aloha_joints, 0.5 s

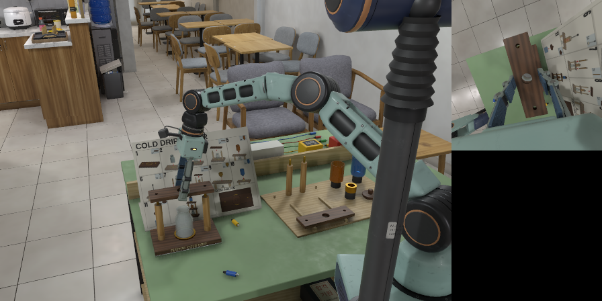R joints -40 54 25 56 -9 64 -52, 406 573 188, -9 23 -97, 94 34 -1, 55. Torso joints 331. Base. Camera -659 359 805, 91 6 -41, 6 -100 -2
[-0.706, 0.945, 0.428, 0.986, -0.155, 1.122, -0.910, 0.40, 0.331, 0.000, 0.000, 0.000]

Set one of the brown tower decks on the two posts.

[-0.704, 0.956, 0.426, 1.004, -0.157, 1.094, -0.912, 0.33, 0.331, 0.000, 0.000, 0.000]
